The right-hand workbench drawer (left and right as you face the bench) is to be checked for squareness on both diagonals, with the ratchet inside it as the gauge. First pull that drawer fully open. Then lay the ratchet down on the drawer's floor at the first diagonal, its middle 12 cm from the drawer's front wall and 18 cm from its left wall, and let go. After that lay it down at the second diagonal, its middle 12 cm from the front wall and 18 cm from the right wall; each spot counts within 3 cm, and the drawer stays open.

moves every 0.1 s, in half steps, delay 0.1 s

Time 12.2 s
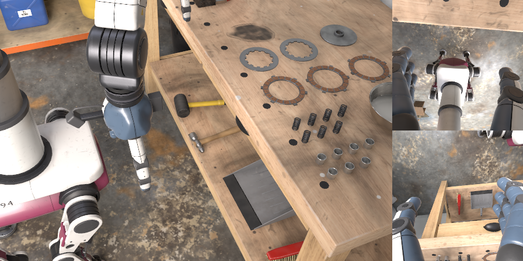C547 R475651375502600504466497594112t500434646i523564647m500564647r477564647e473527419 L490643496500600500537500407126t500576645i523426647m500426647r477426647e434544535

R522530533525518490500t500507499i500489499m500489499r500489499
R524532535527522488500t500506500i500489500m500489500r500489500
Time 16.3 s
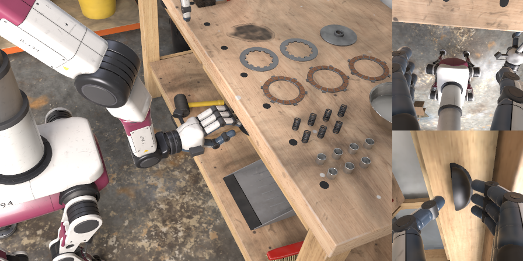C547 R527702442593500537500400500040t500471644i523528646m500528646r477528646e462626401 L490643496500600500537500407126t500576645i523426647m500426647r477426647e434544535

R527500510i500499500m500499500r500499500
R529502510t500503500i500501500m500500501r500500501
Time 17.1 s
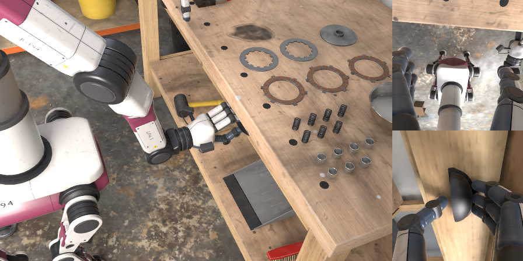C547 R533702445593500537500400500035t500477645i523529646m500529647r477529647e461627404 L490643496500600500537500407126t500576645i523426647m500426647r477426647e434544535

Rt500505500
Rt500505500
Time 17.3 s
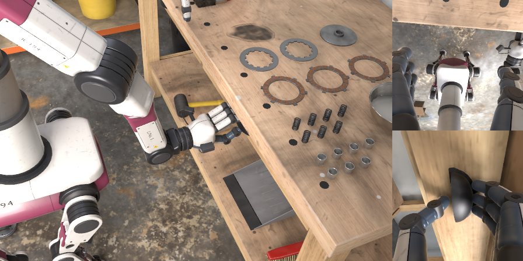C547 R533702445593500537500400500032t500479645i523530646m500530647r477530647e461627404 L490643496500600500537500407126t500576645i523426647m500426647r477426647e434544535

Rt500505500
Rt500505500
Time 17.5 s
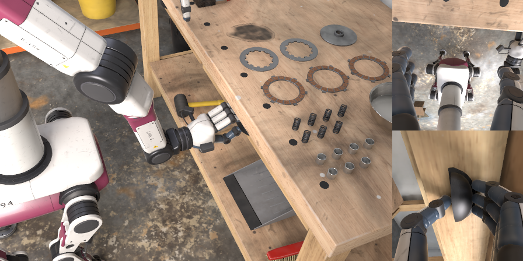C547 R533702445593500537500400500030t500482645i523530646m500530647r477530647e461627404 L490643496500600500537500407126t500576645i523426647m500426647r477426647e434544535

Rt500505500
Rt500505500
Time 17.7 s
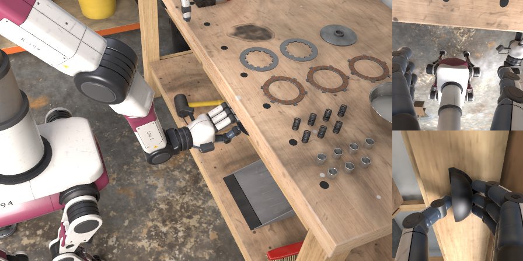C547 R533702445593500537500400500027t500485645i523530646m500530647r477530647e461627404 L490643496500600500537500407126t500576645i523426647m500426647r477426647e434544535

Rt500505500
Rt500505500
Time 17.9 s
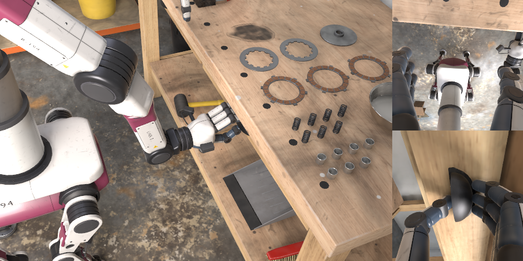C547 R533702445593500537500400500025t500487645i523530646m500530647r477530647e461627404 L490643496500600500537500407126t500576645i523426647m500426647r477426647e434544535

Rt500505500
Rt500502499i500499500m500499500r500499500
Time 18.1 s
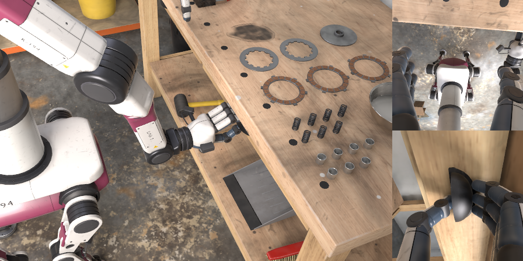C547 R533702445593500537500400500022t500490645i523530646m500530647r477530647e461627404 L490643496500600500537500407126t500576645i523426647m500426647r477426647e434544535

Rt500506497i500497500m500496499r500496499
Rt500511494i500494499m500493499r500493499
Rt500514492i500492498m500492498r500492498
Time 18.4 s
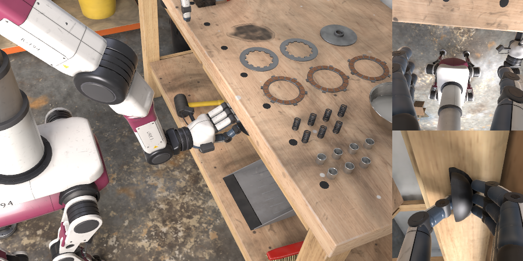C547 R533702445593500537500400500019t500491645i523528646m500528646r477528646e461627404 L490643496500600500537500407126t500576645i523426647m500426647r477426647e434544535

hold
Rt500514494i500494499m500494499r500494499
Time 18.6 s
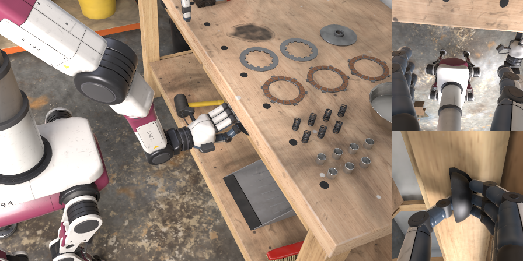C547 R534702445593500537500400500014t500493643i523525646m500525646r477525646e460627404 L490643496500600500537500407126t500576645i523426647m500426647r477426647e434544535

R494498498t500513494m500494499r500494499
R484498493
R467498486
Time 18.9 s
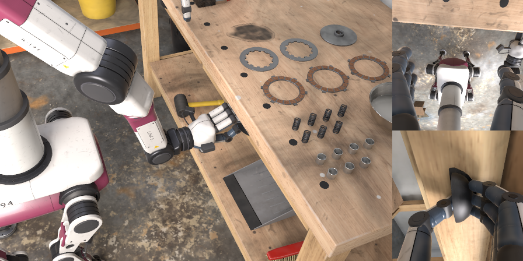C547 R534702445593500537500400500013t500493644i523525646m500524646r477524646e460627404 L490643496500600500537500407126t500576645i523426647m500426647r477426647e434544535

R443498477498500502500
R416498467e515482455
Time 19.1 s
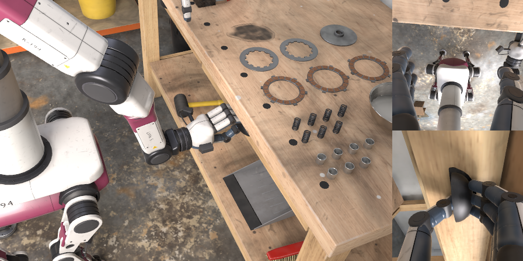C547 R532702444593500537500400500014t500492644i523525646m500524646r477524646e461626403 L490644497500600500537500407126t500576645i523426647m500426647r477426647e434544535

R401498460500500504500
R401498460500500504500
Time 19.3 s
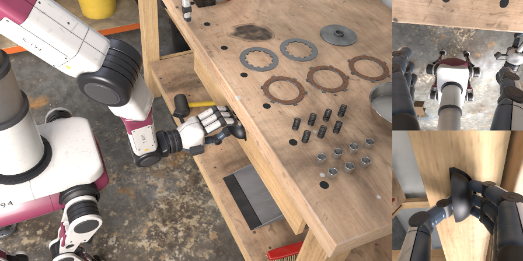C547 R524702441593502537502400501014t500493644i523524646m500524646r477524646e463625399 L490643497500600500537500407126t500576645i523426647m500426647r477426647e434544535

R404498462498500504500
R403496462
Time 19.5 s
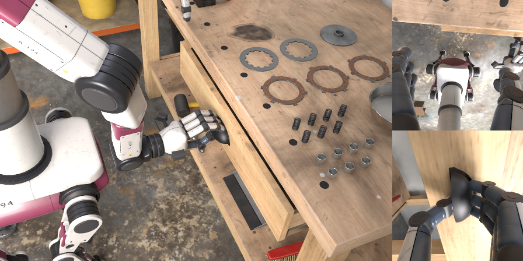C547 R513702437593503537503400501013t500493644i523524646m500524646r477524646e464624394 L490643496500600500537500407126t500576645i523426647m500426647r477426647e434544535

R401496460498498504500
R402496462
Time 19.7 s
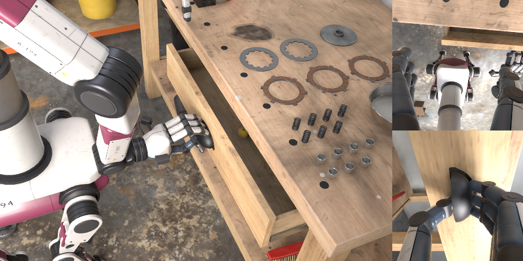C547 R503702433593504537504400501014t500492644i523524646m500524646r477524646e463624391 L490643497500600500537500407126t500576645i523426647m500426647r477426647e434544536

R404498462498500504500e482512471
R404498462498500504500e478516467
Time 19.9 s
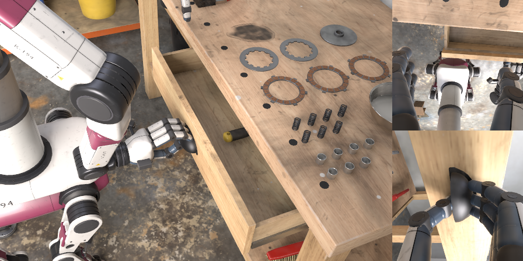C547 R493702429593506537505400502014t500492645i523524646m500523646r477524646e462625389 L490643496500600500537500407126t500576645i523426647m500426647r477426647e434544535

R404498462498500504500e469518454
R401498460498500506500e458522436
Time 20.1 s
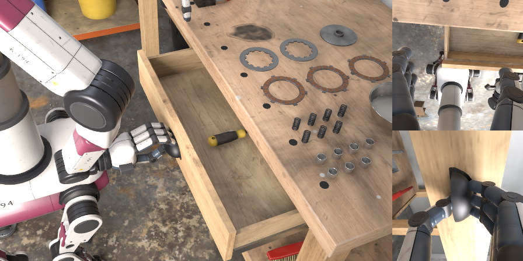C547 R483702425593507537506400502014t500491645i523524646m500524646r477524646e460627385 L490643496500600500537500407126t500576645i523426647m500426647r477426647e434544535

R401496460498500506500e450522429
R401496460e444520429
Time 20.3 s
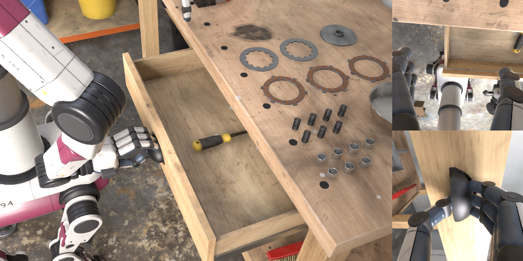C547 R473702421593508537508400503015t500491645i523524646m500524646r477524646e455629379 L490643496500600500537500407126t500576645i523426647m500426647r477426647e434544535

R406498462498500504500e438518432
R412498465498500504500t500517491i500497499m500497499r500497499e436514436
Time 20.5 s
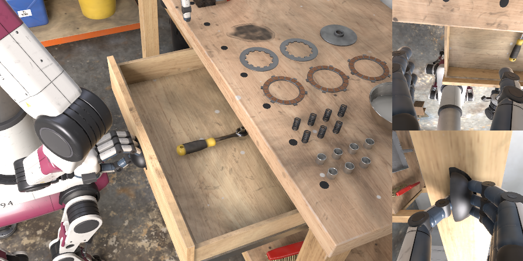C547 R463702417593510537509400503015t500490645i523523646m500523646r477523646e449632372 L490643496500600500537500407126t500576645i523426647m500426647r477426647e434544536

R430498472498498504500e447508447
R451498479498498504500e462502462
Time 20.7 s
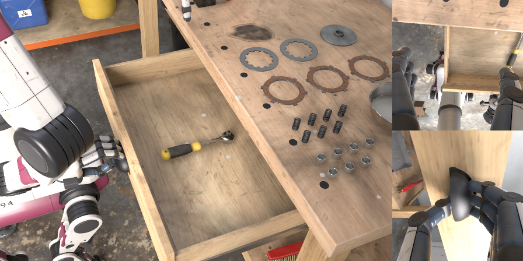C547 R453702413593511536510401504015t500490645i523523645m500523646r477523646e442634366 L490643496500600500537500407126t500576645i523426647m500426647r477426647e434544536

R475498489e481500479
hold
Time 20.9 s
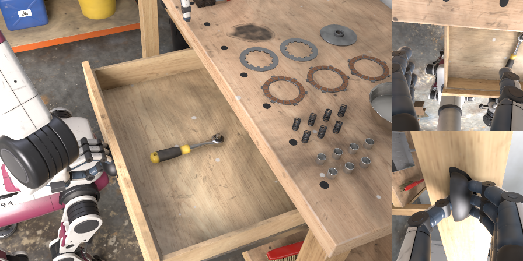C547 R448702411592512537511401504015t500490645i523523645m500523645r477523645e437634362 L490643496500600500537500407126t500576645i523426647m500426647r477426647e434544536

R498498498
hold
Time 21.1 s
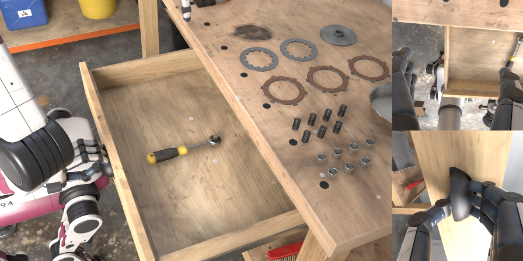C547 R447702411592512537511401504015t500490645i523523645m500523645r477523645e436635361 L490643496500600500537500407126t500576645i523426647m500426647r477426647e434544535

hold
R494498496
R490498495e491498487
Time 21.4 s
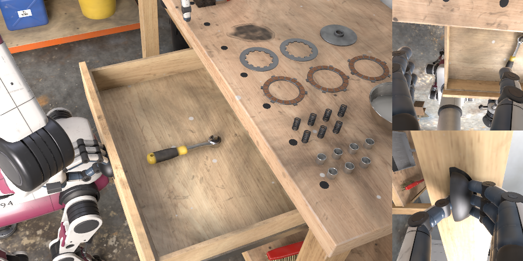C547 R447702410592512537511401504015t500490645i523523645m500523645r477523645e437635361 L490643496500600500537500407126t500576645i523426647m500426647r477426647e434544535

R486498495e485498483
R486498493e485496483
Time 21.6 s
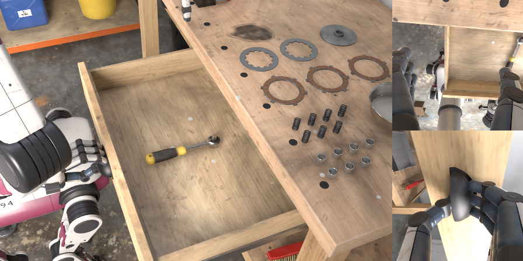C547 R446702410592512537511401504015t500490645i523523645m500523645r477523645e436635360 L490643496500600500537500407126t500576645i523426647m500426647r477426647e434544535

R486498495e487496485
R486498495e487498485
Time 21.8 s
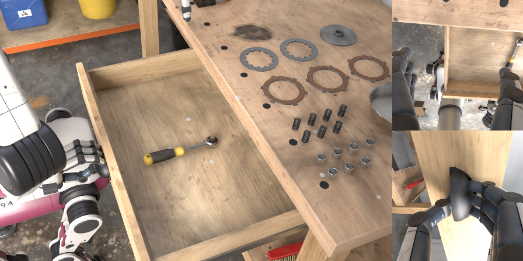C547 R445702410592512537511401504015t500490645i523523645m500523645r477523645e434635359 L490643496500600500537500407126t500576645i523426647m500426647r477426647e434544535

R488498495e489498485
R486496493t500518490i500498500m500497500r500497500e487498485
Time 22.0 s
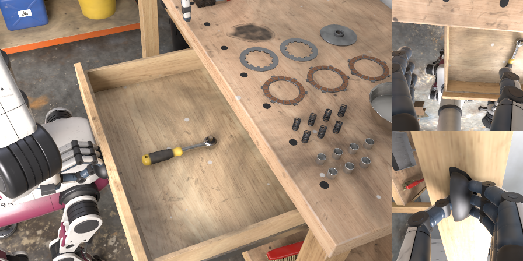C547 R444702409592512537511401504015t500490645i523524645m500523645r477523645e432635358 L490643496500600500537500407126t500576645i523426647m500426647r477426647e434544535

R481496491e485498485
R500498500500500500500t500517492i500496499m500495499r500495499e504500502
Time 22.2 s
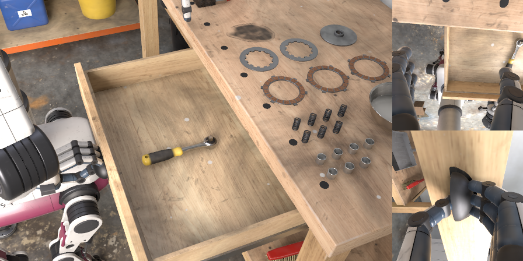C547 R444702409592512537511401504016t500490645i523524646m500524646r477524646e431635356 L490644497500600500537500407126t500576645i523426647m500426647r477426647e434544535

Ri500495499
hold
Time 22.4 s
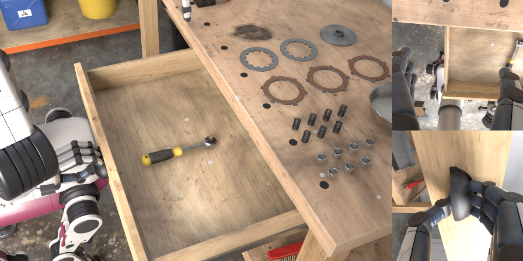C547 R444702409592511537510401504016t500490645i523524646m500524646r477524646e431635357 L490643496500600500537500407126t500576645i523426647m500426647r477426647e434544536

hold
R498498500m500496499r500496499
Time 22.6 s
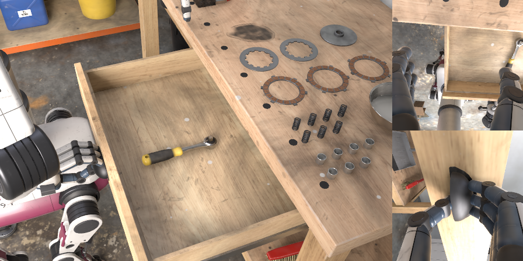C547 R444702409592511537510401504016t500490645i523524646m500523646r477523646e431635357 L490643496500600500537500407126t500576645i523426647m500426647r477426647e434544535

hold
R498498500498500504500t500510495i500498499m500497499r500497499
Rt500502499i500499500m500499500r500499500
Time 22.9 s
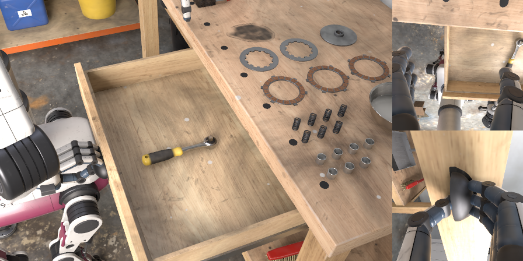C547 R444702409592511537510401504016t500490645i523524646m500523646r477523646e432635357 L490643496500600500537500407126t500576645i523426647m500426647r477426647e434544535

R496496498t500499500i500501500m500501500r500501500e493494488
Rt500498500i500503500m500503500r500503500e487496485
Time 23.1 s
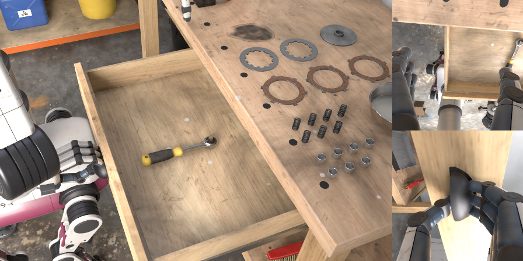C547 R444702409592512536511401504017t500489646i523524645m500523646r477523646e432635357 L490643496500600500537500407126t500576645i523426647m500426647r477426647e434544535

R496498498t500501499i500501500m500501500r500501500
Rt500500499i500503500m500502500r500502500
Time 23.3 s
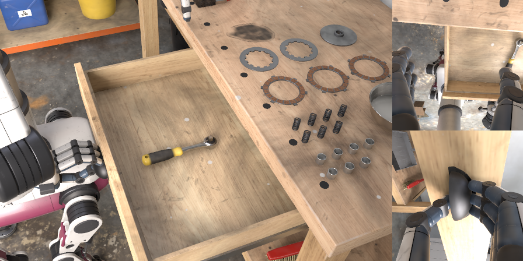C547 R443701409592512536512401505021t500486646i523525646m500525646r477525646e430634355 L490643496500600500537500407126t500576645i523426647m500426647r477426647e434544535

Rt500488499i500509501m500509501r500509501
Rt500481498i500511501m500511501r500511501
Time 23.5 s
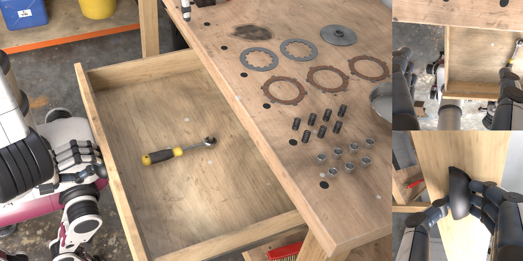C547 R443701409592513536512401505023t500485646i523526646m500525646r477525646e430634355 L490643496500600500537500407126t500576645i523426647m500426647r477426647e434544535

Rt500478498i500508501m500508501r500508501
Rt500488499i500502500m500502500r500502500
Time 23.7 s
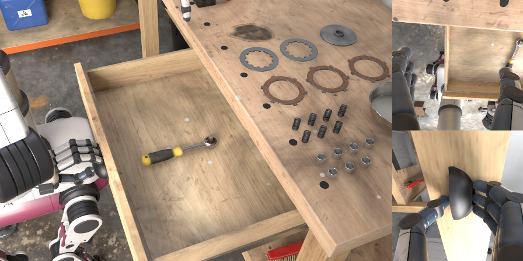C547 R443701409592513536512401505040t500475645i523533646m500533647r477533647e430634355 L490643496500600500537500407126t500576645i523426647m500426647r477426647e434544535

Rt500496500i500497500m500497500r500497500
Ri500495500m500496500r500496500
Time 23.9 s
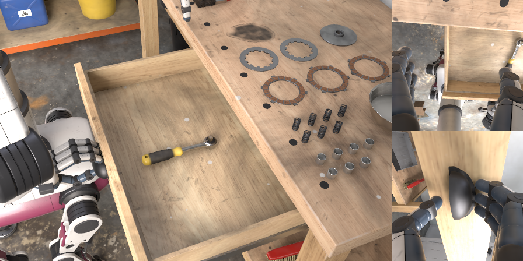C547 R443701409592513536512401505050t500466645i523534647m500534647r477534647e430634355 L490643496500600500537500407126t500576645i523426647m500426647r477426647e434544535

Ri500496500
Rt500501500
